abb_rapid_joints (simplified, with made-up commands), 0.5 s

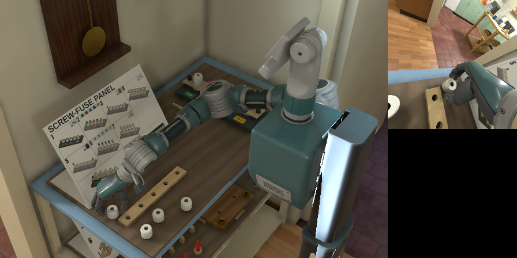R joints 69 -4 -93 80 45 -56 43, 475 283 49, -1 0 -100, 64 77 0, 47, tips 14 16 125, 24 78 125, 7 78 125, -10 40 66, -22 39 60. Torso joints 679. Base. Camera -354 931 1309, 46 -58 -67, -79 -62 0
MoveAbsJ [69.1,-3.7,-92.8,80.4,45.4,-56.1,43.4], v10, fine, tool0;
g_MoveTo 47.1;
Set_thumb [14.5,15.9,124.5];
Set_index [23.9,78.0,125.4];
Set_middle [6.6,78.0,125.4];
Set_ring [-9.7,40.2,65.7];
Set_little [-21.5,38.8,59.5];
Set_torso [679.1];
Set_base [0.0,0.0,0.0];

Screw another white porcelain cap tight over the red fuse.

g_MoveTo 13.8;
Set_thumb [16.5,37.1,120.8];
Set_index [23.2,64.2,123.7];
Set_middle [6.1,64.4,123.2];
Set_ring [-9.7,40.2,63.2];
Set_little [-20.5,39.8,57.5];
